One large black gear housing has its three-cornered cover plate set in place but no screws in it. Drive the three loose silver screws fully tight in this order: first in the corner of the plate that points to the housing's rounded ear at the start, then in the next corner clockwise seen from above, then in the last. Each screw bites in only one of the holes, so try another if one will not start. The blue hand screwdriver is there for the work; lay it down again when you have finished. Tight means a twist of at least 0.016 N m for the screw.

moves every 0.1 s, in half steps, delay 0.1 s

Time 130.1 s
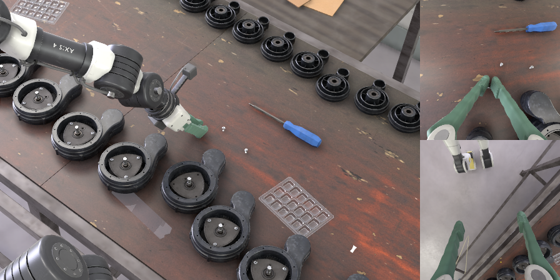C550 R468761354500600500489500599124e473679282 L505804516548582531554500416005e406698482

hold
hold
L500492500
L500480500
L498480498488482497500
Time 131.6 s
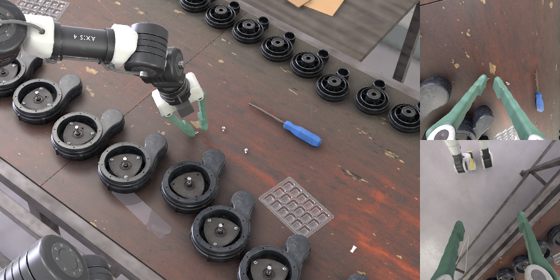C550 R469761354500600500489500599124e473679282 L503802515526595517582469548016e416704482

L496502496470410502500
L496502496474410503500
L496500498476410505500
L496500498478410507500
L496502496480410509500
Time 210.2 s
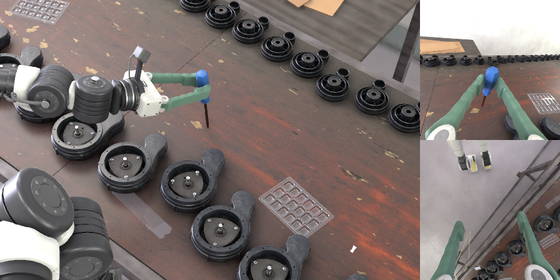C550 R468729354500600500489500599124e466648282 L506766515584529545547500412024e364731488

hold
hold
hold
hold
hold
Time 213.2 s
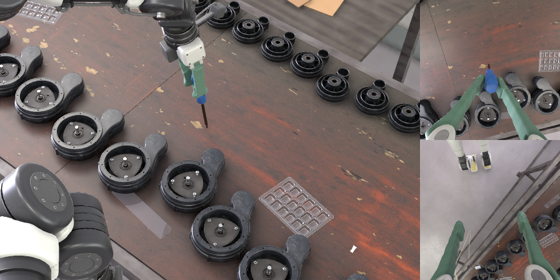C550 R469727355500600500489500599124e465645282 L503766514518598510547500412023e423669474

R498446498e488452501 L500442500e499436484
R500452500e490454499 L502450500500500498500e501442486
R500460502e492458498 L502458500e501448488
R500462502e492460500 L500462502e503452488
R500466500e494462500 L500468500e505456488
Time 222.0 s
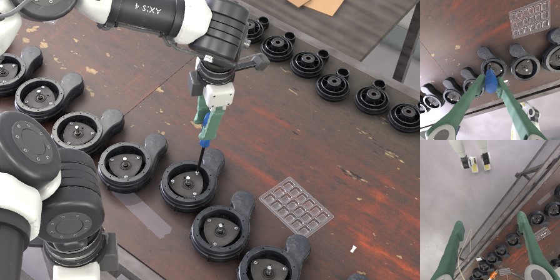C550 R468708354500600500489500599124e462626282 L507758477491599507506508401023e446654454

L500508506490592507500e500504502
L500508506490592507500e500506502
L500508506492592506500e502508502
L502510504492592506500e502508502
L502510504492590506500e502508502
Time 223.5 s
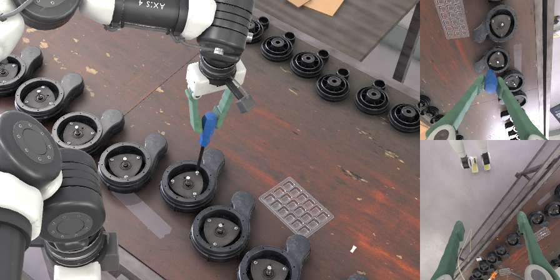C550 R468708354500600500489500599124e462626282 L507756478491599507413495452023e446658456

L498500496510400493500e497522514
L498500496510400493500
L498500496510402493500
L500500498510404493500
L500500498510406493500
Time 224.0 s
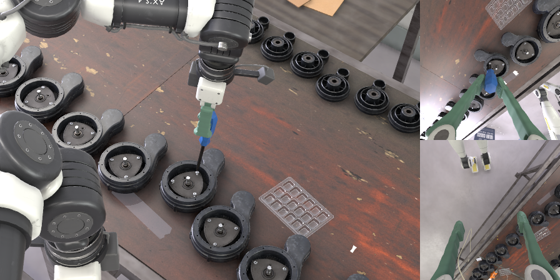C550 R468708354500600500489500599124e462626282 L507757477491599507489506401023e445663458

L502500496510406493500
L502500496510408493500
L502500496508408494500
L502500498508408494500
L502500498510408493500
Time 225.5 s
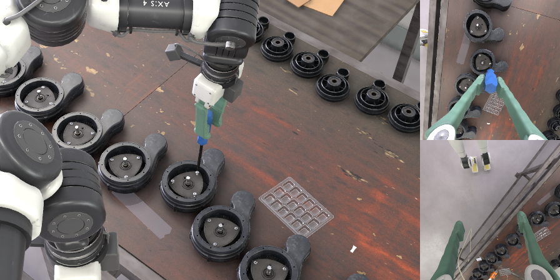C550 R468708354500600500489500599124e462626282 L509757477490599507551498586023e447666457

L500500502510406493500
L500500502510408493500
L500500502510408493500
L500498504508408492500
L498498502508408492500
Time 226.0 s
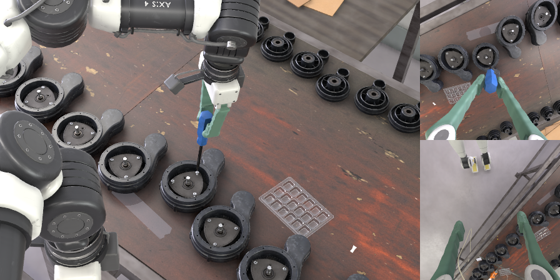C550 R468708354500600500489500599124e462626282 L509757478490599508456489589023e447666457

L496500502508408494500
L498500502506432496500
L500500500504470498500
hold
hold
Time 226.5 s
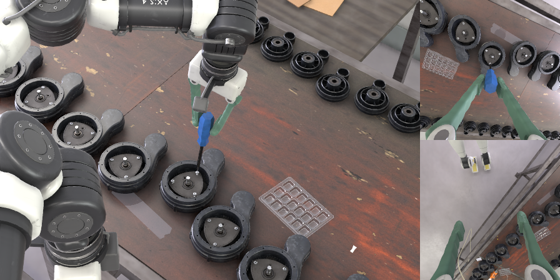C550 R468708354500600500489500599124e462626282 L508757478491599507414488550023e447666457

hold
L500502500e500494498
L500504500e500492498
L500506500e500494500
L500508500e500498500
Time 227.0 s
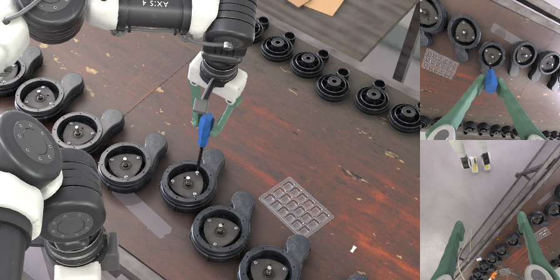C550 R468708354500600500489500599124e462626282 L508757478491599508414488550023e447665457

L500506498e500498500
hold
hold
L500506502
hold
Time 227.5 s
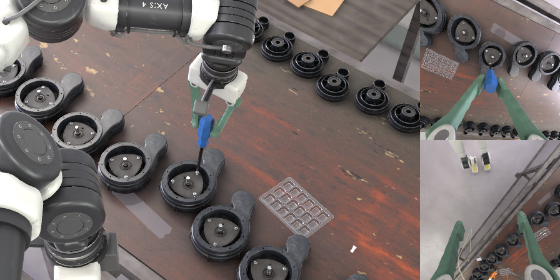C550 R468708354500600500489500599124e462626282 L508758478491599508414488550023e447664457

L500500500
L500496500
hold
hold
hold
Le500490496
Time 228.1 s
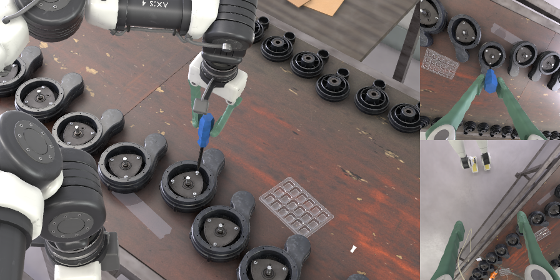C550 R468708355500600500489500599124e462626282 L508757478491599508414488550023e447664457

hold
hold
L498500498e498490498
L498504498
L500506500
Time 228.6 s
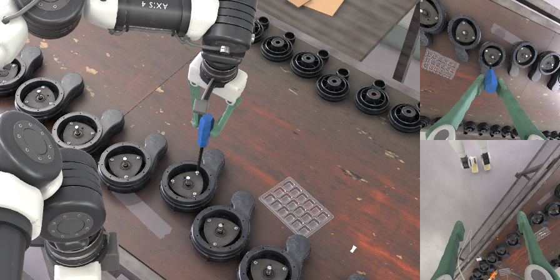C550 R468708354500600500489500599124e462626282 L508757478491599508414488550023e447662456

L500508502
hold
L500502500
hold
hold
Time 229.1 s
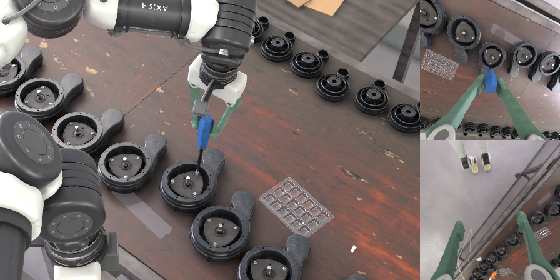C550 R468708354500600500489500599124e462626282 L508758478491599508414488550023e447662456

L500506502498508500500
L500510502498524502500
L500510500494558504500
L500510500492590506500
L500510500490604509500
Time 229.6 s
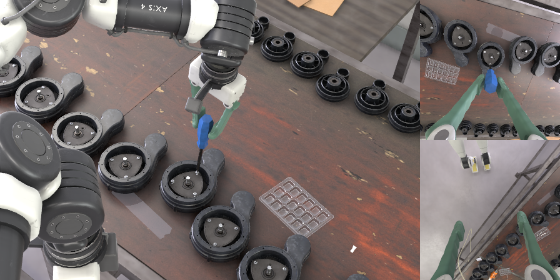C550 R468708354500600500489500599124e462626282 L508758477491599507434488574023e447660455

L500510500490608509500
L500510498490604509500
L498510500490600507500e498496500
L498510500490600507500e496500504
L498510500490598507500e498500502
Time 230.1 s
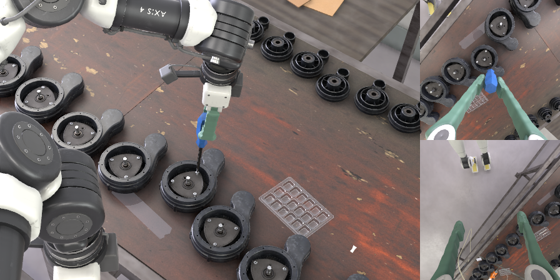C550 R468708354500600500489500599124e462626282 L508758477491599507516494599023e447656453

L498510500490598507500e498500502
L498510500492598506500e496498504
L498510500492598506500e496498504
L498510502490598507500e498500502
L496510502490600507500e496500504
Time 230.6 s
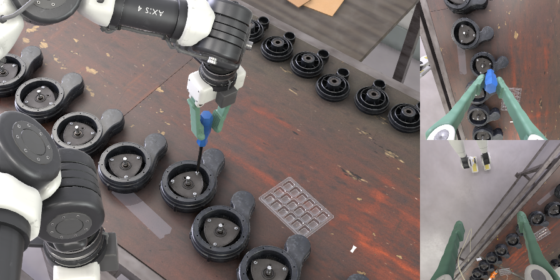C550 R468708354500600500489500599124e462626282 L508758476491599508592506538023e447655453

L496510502490598507500e496498504
L496510502490596507500e498502504
L498510502492594506500e500502502
L498510504492594506500e500504502
L498510504490594507500e500504502
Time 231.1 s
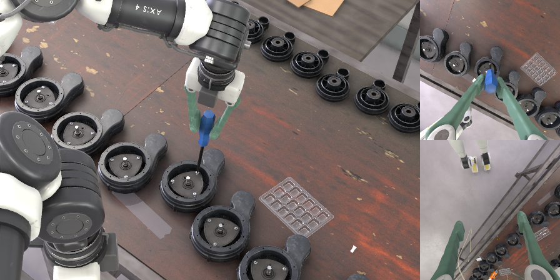C550 R468708354500600500489500599124e462626282 L507758477491599508590511458023e446654454

L496510504490594509500e500504502
L498510504490594509500e500504502
L498510504490594509500e498502502
L498510502492594506500e500504502
L498508504492594506500e500506504
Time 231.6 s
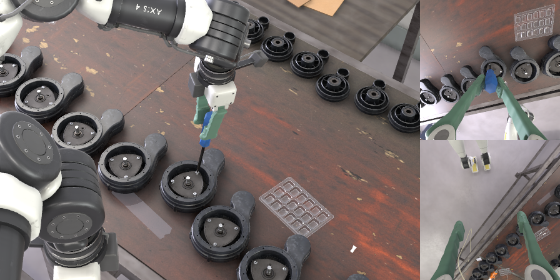C550 R468708354500600500489500599124e462626282 L507758477491599507523509403023e446654453

L500508504490594509500e502508502
L500508504490594509500e502506500
L500508502492594506500e502504500
L500508502492592506500e500508504
L500508504492590506500e502508502
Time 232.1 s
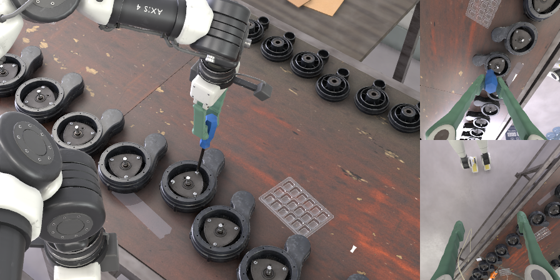C550 R468708354500600500489500599124e462626282 L507758477491599507439500421023e446655454

L502508504492590506500e502508502
L502508504492590506500e500504502
L502502502494566504500e500504502
L500492500498530502500
L500488502502480498500
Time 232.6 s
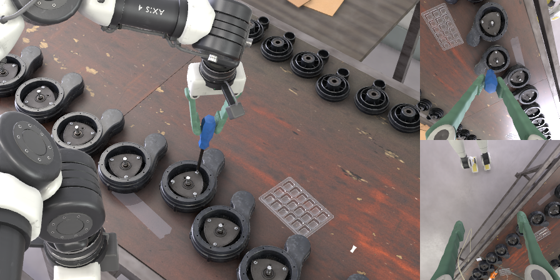C550 R468708354500600500489500599124e462626282 L508758478491599507401492486023e447656454

L498492500506430496500
L496498500508404494500e499522512
L498500498510400493500
L498500500510400493500
L498500500510400493500
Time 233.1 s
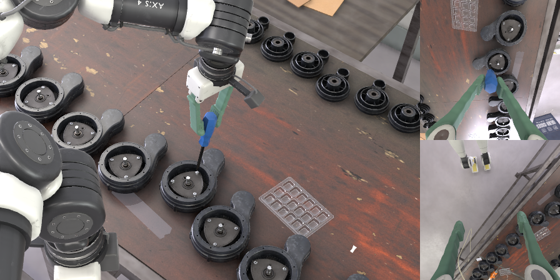C550 R468708354500600500489500599124e462626282 L507757478491599507434499425023e446659456

L498498498510400493500e499520510
L498500496510400493500
L498500498510402493500
L500498498510404493500
L500502498510406493500
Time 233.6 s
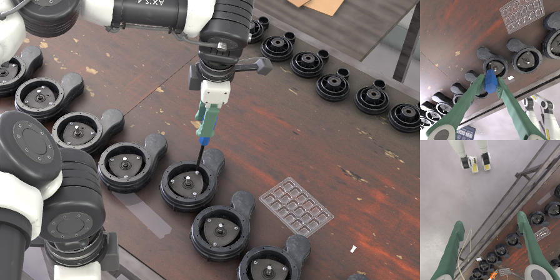C550 R468708354500600500489500599124e462626282 L507757477491599508523509403023e445663458

L502502498508408494500
L502500498508408494500
L502500496510408493500
L502500498510408493500
L500498498510408493500
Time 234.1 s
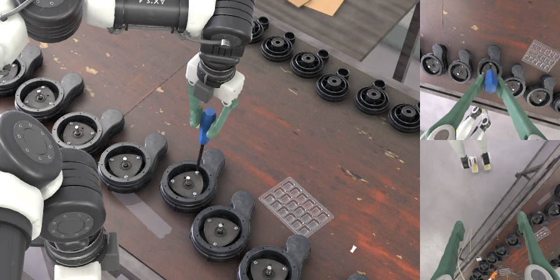C550 R468708354500600500489500599124e462626282 L507757477491599507586512450023e446665459

L502500498510408493500
L502500500508408494500
L502500500508408494500
L502500502510408493500
L502500500510406493500
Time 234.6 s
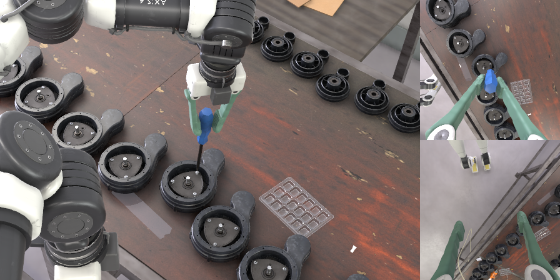C550 R468708354500600500489500599124e462626282 L508757477491599507593506535023e446665458

L502500500510406493500
L502500502508408494500
L500500502508408494500
L500498502510408493500
L500498502510408493500
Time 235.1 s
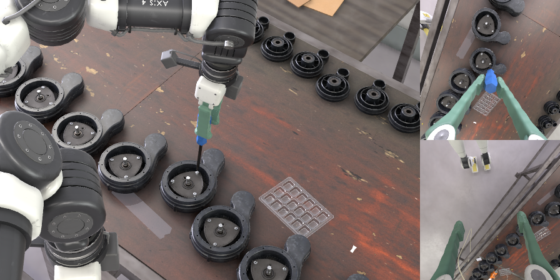C550 R468708354500600500489500599124e462626282 L508757477491599507531496595023e447666458

L500500500508408494500
L500500502508408494500
L500500502510408493500
L500500502510406493500
L500498502508406494500
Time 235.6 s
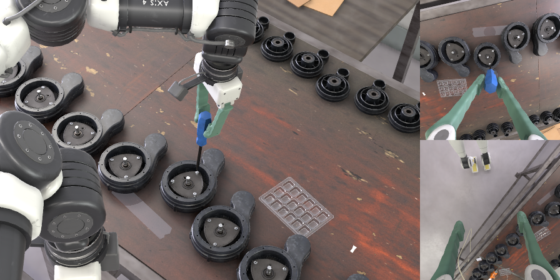C550 R468708354500600500489500599124e462626282 L508757478490599508439488578023e447666457

L500498502508412494500
L500500500506444496500
L498500500502480498500
hold
L500498500500500500500
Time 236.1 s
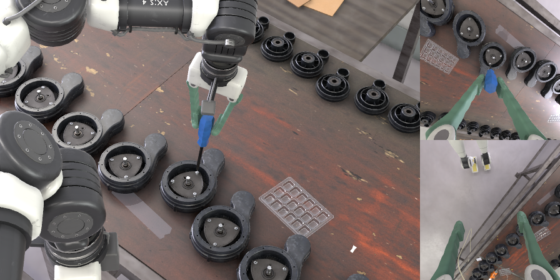C550 R468708354500600500489500599124e462626282 L508757478491599507407489536023e447666458

hold
hold
L500502500e500494498
L500506500e500494498
L500508500e500496500
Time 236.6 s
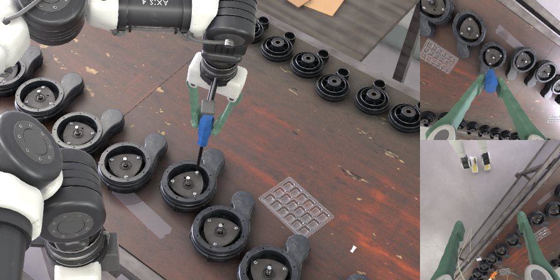C550 R468708354500600500489500599124e462626282 L508757478491599507407489536023e447665457

L500510500e500496502
hold
L500506500
hold
hold
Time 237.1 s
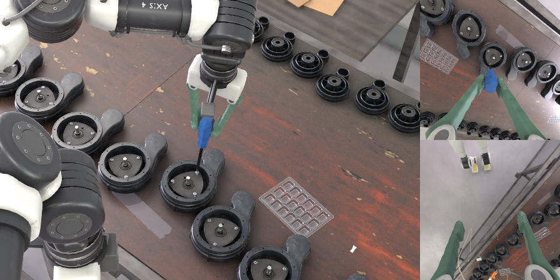C550 R468708354500600500489500599124e462626282 L508758478491599507407488536023e447664457

L500502500
L500498500
L500496500
hold
hold
